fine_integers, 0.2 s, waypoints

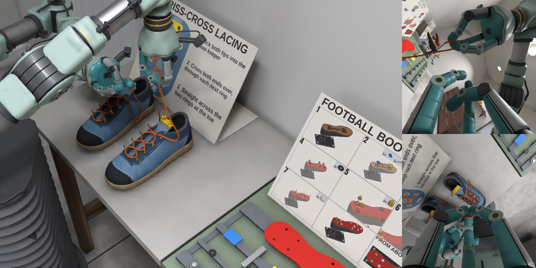R 567 23 295, 0 0 -100, -69 -72 0, 0, tips 0 -9 147, 7 4 146, -7 3 145. L 478 42 284, 48 -80 34, 1 40 92, 21, tips 0 -28 101, 12 -6 146, -12 -7 147. Base. Camera 533 -887 1000, 10 71 -70, 99 -14 0
56705,2302,29549,-29115,11737,31,5,0,-911,14719,686,393,14584,-652,270,14495,47758,4239,28431,11388,4538,2843,2140,0,-2844,10129,1210,-640,14620,-1210,-700,14663,0,0,0

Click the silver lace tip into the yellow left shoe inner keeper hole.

56721,2261,29556,-29109,11736,31,0,0,-743,14621,385,263,14449,-354,210,14361,50416,6348,27139,11215,6059,3322,2101,0,-2837,10048,1284,-693,14593,-1226,-728,14646,1,-6,-5
